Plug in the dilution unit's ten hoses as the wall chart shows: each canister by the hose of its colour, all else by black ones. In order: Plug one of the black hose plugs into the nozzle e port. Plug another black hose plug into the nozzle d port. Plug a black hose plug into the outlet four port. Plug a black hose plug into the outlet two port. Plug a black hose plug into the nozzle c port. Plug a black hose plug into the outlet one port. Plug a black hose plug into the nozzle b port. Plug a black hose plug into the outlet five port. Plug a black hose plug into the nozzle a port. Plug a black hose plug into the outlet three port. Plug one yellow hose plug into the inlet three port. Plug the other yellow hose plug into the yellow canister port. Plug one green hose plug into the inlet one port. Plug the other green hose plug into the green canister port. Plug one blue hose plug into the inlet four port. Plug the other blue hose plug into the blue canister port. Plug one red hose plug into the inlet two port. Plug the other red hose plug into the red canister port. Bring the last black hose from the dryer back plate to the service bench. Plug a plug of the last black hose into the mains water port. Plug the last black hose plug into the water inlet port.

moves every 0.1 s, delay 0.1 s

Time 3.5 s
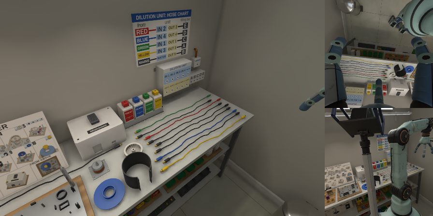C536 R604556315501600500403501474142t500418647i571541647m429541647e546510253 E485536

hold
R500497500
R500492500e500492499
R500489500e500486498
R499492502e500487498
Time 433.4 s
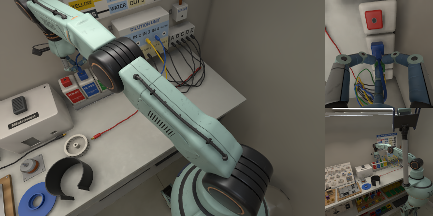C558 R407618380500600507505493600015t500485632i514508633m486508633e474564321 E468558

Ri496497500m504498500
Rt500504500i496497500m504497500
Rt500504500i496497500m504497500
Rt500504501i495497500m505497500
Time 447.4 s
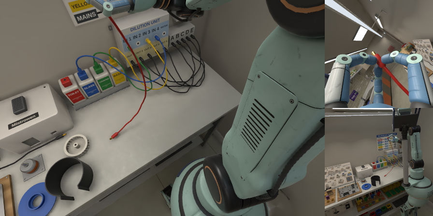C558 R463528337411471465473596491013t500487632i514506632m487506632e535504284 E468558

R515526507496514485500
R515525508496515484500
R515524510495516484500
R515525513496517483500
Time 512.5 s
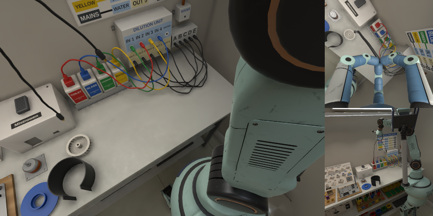C558 R433529327477590537557482580003t500491633i510506634m492504633e524504276 E468558

R545518500492498494500
R543523498492498494500
R540527497492499494500
R538529496492499494500
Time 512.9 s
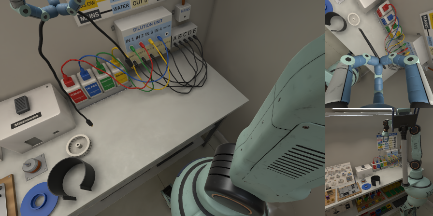C558 R453538327483595526553487584003t500492633i510506634m492503633e538502272 E468558

R536531496492498494500
R536533497491498493500
R535532500492499494500
R536532504492499494500
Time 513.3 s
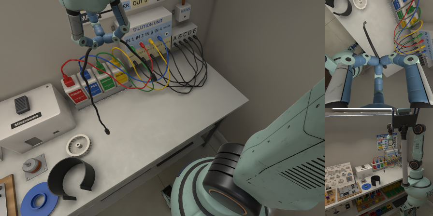C558 R470552325491599513550493586003t500492633i509506634m492503633e545502266 E468558

R537530508492498494500
R538528511493498495500
R538526515496499496500
R538526518499500498500
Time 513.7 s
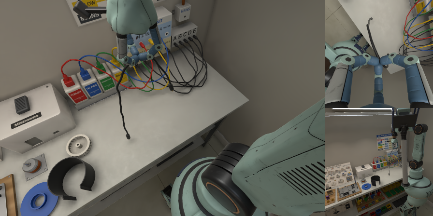C558 R487565328498600501548500588003t500492633i509506634m492503633e546502262 E468558

R538525520
R538523521
R538523522
R538524523
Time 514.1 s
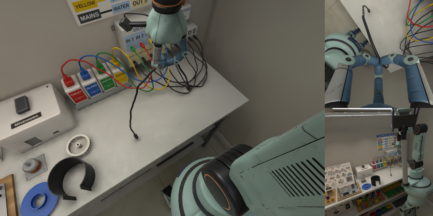C558 R504577336499600499547501588003t500492633i509506634m492503633e543502260 E468558

R537523523
R538523523
R538524523
R538524523
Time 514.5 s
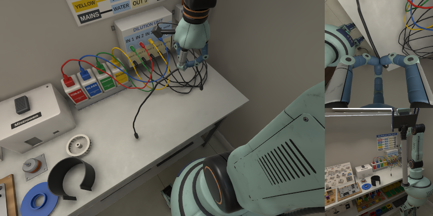C558 R521587346499600499547501588003t500492633i509506634m492503633e539502265 E468558

R538524523
R538523523
R537523523
R537524523
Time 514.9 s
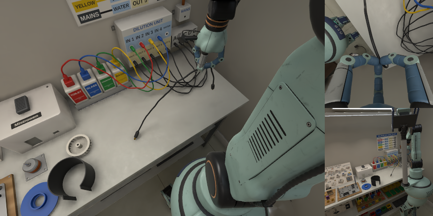C558 R538598356499600500548501588003t500492633i509506634m492503633e538503276 E468558

R535526521
R531531519
R519539512
R505544503
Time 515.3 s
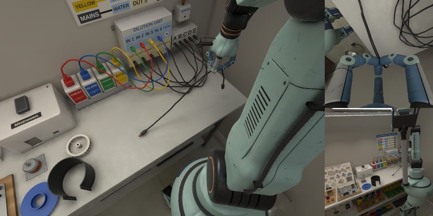C558 R553610365499600500547501588003t500492633i509506634m492503633e540506290 E468558

R492545495
R483544489
R479543487
R479543487
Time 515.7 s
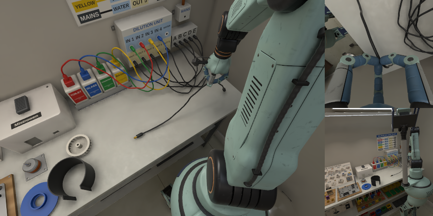C558 R551630363500600500547500588003t500492633i509506634m492503633e541509300 E468558

R480541487
R481540487
R483536489
R486532491
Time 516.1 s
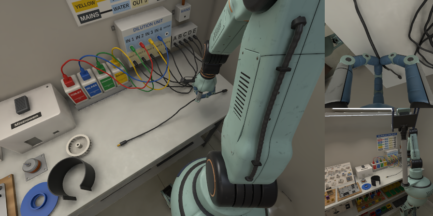C558 R543649358501600500547500588003t500492633i509506634m492503633e538514310 E468558

R489527493
R492524494
R494520496
R496517497
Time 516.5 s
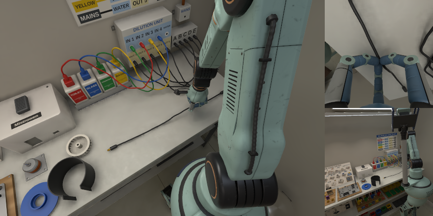C558 R537661354500600500547500588003t500492633i509506634m492503633e536519319 E468558

R498509499
R499503500
R500500500
hold
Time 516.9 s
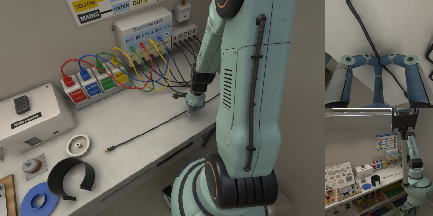C558 R536666354500600500547500588003t500492633i509506634m492503633e535522322 E468558

hold
R499505499
R498510498
R497511498
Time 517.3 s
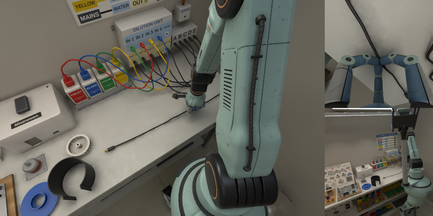C558 R536667354500600500547500588003t500492633i509506634m492503633e535523323 E468558

R498509499
hold
R499501500
hold
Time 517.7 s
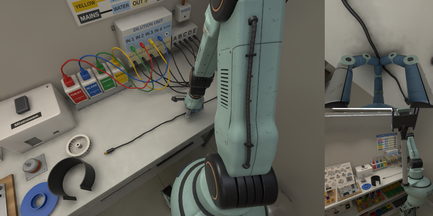C558 R535671353500600500547500588003t500492633i509506634m492503633e534525326 E468558

hold
hold
Rt500504497
Rt500500498i496498496m503500497
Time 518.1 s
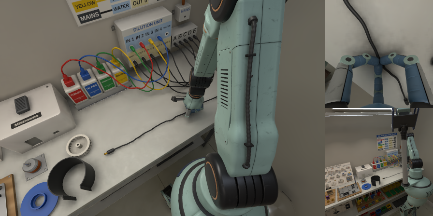C558 R535671353500600500547500588003t500492633i509506634m492503633e534525326 E468558

Rt500493499i504502498m495504499
Rt500488500i509505499m490507500
Rt500487501i509505500m489508501
Rt500492500i507504501
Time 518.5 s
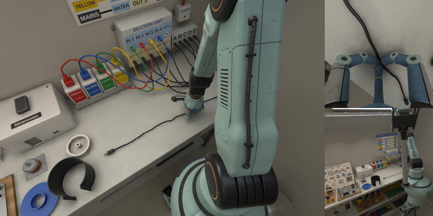C558 R535671353500600500547500588016t500483633i514508632m487507632e534525326 E468558

Rt500497500
Rm499501500
hold
R500498500
R500496500
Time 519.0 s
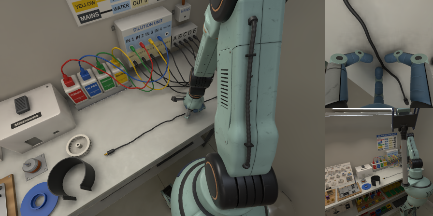C558 R535670353500600500547500588028t500478633i519511633m481511633e534525325 E468558

R500492500
R500488500
R500484500
R500482500
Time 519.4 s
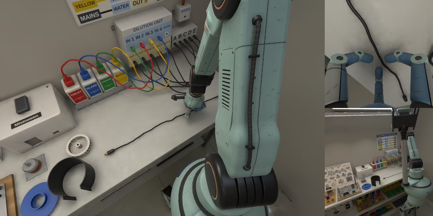C558 R535667353500600500547500588028t500478633i519511633m481511633e534523323 E468558

R500488500
hold
hold
hold
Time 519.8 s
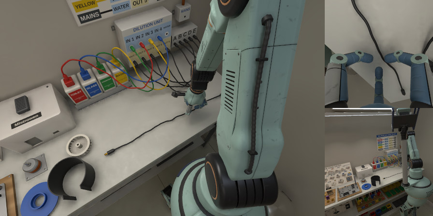C558 R535662353500600500547500588028t500478633i519511633m481511633e535519319 E468558

hold
R507498504497489497500
R513496509493477495500
R515496511492473494500
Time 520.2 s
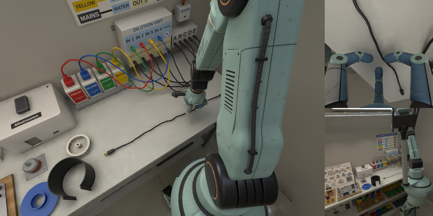C558 R536662354502600499541500591028t500478633i519511633m481511633e535520319 E468558

R515496511493473493500
R515496511493472492500
R515496510493472493500
R515496510493473493500
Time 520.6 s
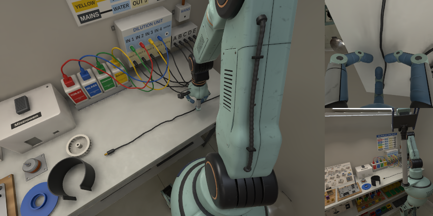C558 R543660358515598491501509600028t500478633i519511633m481511633e535522322 E468558

R515496510492473493500
R514497510493473493500
R514497510493473492500
R515496509493473492500
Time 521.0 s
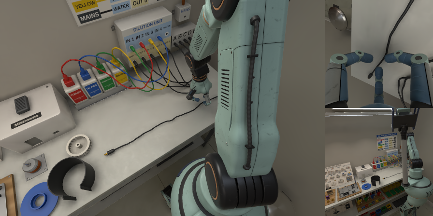C558 R550658363529595489462522590028t500478633i519511633m481511633e534524324 E468558

R515496510493473493500
R515496510493472493500
R514496509493473493500
R514496509493474493500
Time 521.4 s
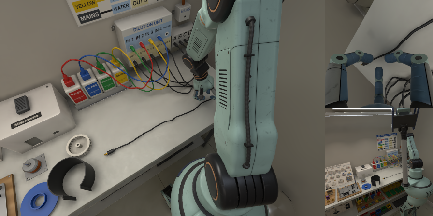C558 R558656367543590494432537563028t500478633i519511633m481511633e533526326 E468558

R515497509493473493500
R515498509493473493500
R515500509493472493500
R516503508493472493500
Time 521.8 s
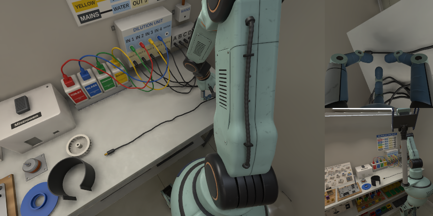C558 R564655371552585504418550527028t500478633i519511633m481511633e533526326 E468558

R515506508493473493500
R512510506493473493500
R510514505494474493500
R508517503496482495500
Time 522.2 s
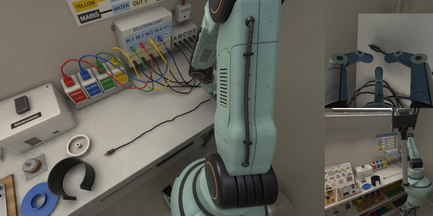C558 R571657375557580518421559485028t500478633i519511633m481511633e535528328 E468558

R506518503498490498500
R503511502499496499500
hold
hold
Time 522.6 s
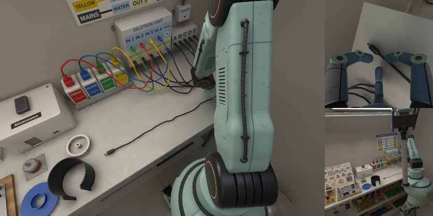C558 R574664377557579525428562468028t500478633i519511633m481511633e536532333 E468558

hold
R508502504
R516504508
R518505509500501501500
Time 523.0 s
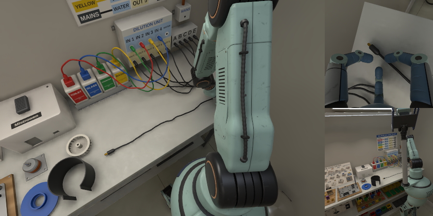C558 R576664378557579525428562468028t500478633i519511633m481511633e538533335 E468558

R515505508
R511507506
R507508504
R504508502
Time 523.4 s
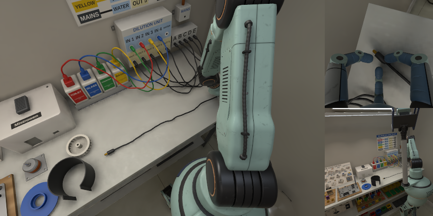C558 R581667381556579524427561469028t500478633i519511633m481511633e541536336 E468558

R501508501
R500507501
R500506500
R501506500
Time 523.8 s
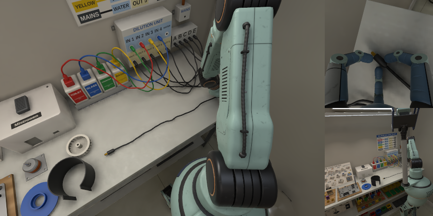C558 R582670381556579524427561469027t500478633i519510633m482510632e542538339 E468558

Ri499502501
hold
Ri499504502m500504502
Rt500506500i495501501m504501502
R501504501i496500501m504501501
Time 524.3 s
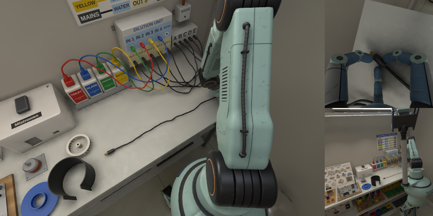C558 R582670381556580524427561469026t500478633i519508632m481508632e542538339 E468558

R501503501i495500501m505500501
Rt500499500i495499500m505500500
Rt500499500i499502500m505499500
Rt500501499i497500498m502501499
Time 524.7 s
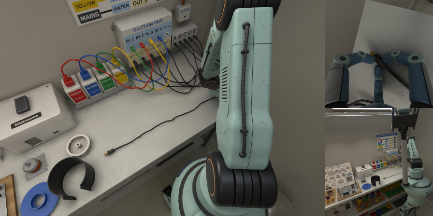C558 R582670381556579524427561469018t500482633i515507633m486507633e542538339 E468558

Rt500504498i495499497m504500497
R501500500i494499497m504500497
R501497500i495499498
R500493500i495499498m504499498
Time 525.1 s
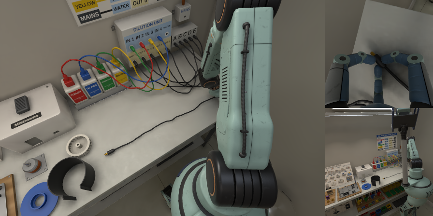C558 R582670381556579524427561469015t500484631i514506632m486506632e542538338 E468558

R500490500i494498497m505498497
R500488500t500502500m506498497
R500486500t500502499i493498496m507497496
R500483500
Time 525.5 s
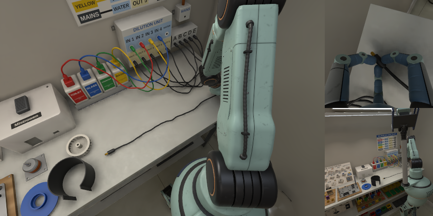C558 R582665381556579524427561469014t500486631i514506632m486506632e542535336 E468558

R500483500m507498496
R500489500t500501500
R500496500
Rt500500501
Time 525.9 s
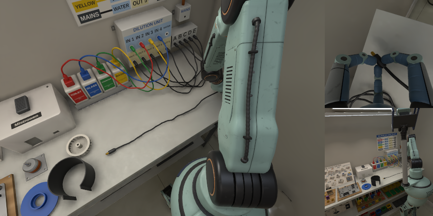C558 R582660381556579524427561469013t500486630i514506632m486506632e542531332 E468558

hold
hold
hold
Rm508499495
Ri492498495
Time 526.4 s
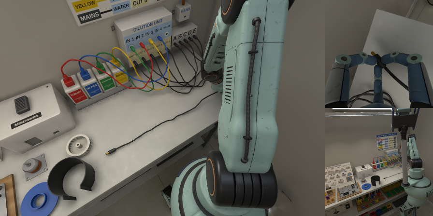C558 R582660381556579524427561469013t500486631i514506632m486506632e542530332 E468558

R500495501501498500500
R498481505501492500500
R495468511502485499500
R491461518503481499500
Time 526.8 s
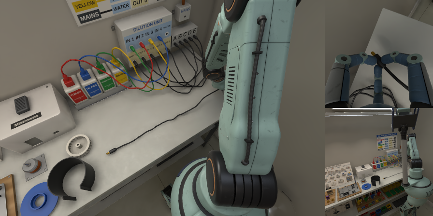C558 R582654383554578530430562464013t500486631i514506632m486506632e542528329 E468558

R488458525503478499500
R486459528503477499500i491497494m509498494
R486459530503477500500i491498495m509499495
R486459531503477500500t500501500i490497494m510498494
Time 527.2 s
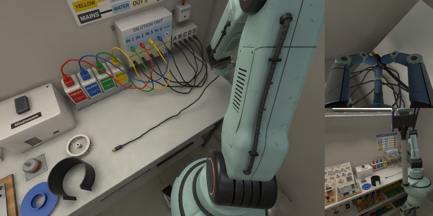C558 R576636395542576550447565446013t500486631i514506632m486506632e542517316 E468558

R485459532503477499500m511498493
R483460532503477499500t500502500i489496493m511497493
R481462534503477500500t500501500i490497494m510498494
R480465535503477500500i489497493m511497493
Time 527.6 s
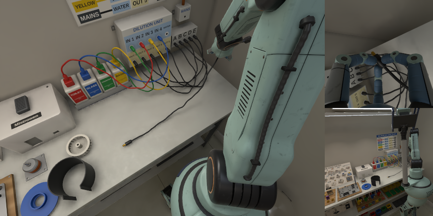C558 R568618409523573564469568434013t500487631i514506632m487506632e543512308 E468558

R479467537503477500500
R477468539503477499500
R475470540503477499500
R475472540503477500500
